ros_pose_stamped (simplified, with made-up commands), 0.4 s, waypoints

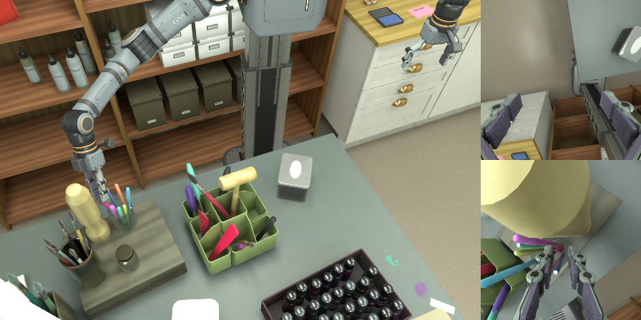R 509 -651 233, 44 3 -90, -54 -79 -29, 21. L 402 336 481, 0 0 -100, 0 -100 0, 106. Camera 1224 -353 1240, -60 11 -79, 18 98 0
right_pose: {position: {x: 0.5092, y: -0.6509, z: 0.2328}, orientation: {x: -0.922, y: 0.313, z: -0.211, w: 0.086}}
right_gripper: {position: 0.0206}
left_pose: {position: {x: 0.4023, y: 0.3364, z: 0.4808}, orientation: {x: -1.000, y: 0.000, z: 0.001, w: 0.001}}
left_gripper: {position: 0.1060}

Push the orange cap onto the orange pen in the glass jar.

right_pose: {position: {x: 0.5157, y: -0.6486, z: 0.2182}, orientation: {x: -0.922, y: 0.313, z: -0.211, w: 0.086}}
left_pose: {position: {x: 0.4023, y: 0.3365, z: 0.4808}, orientation: {x: -1.000, y: 0.000, z: 0.000, w: 0.000}}
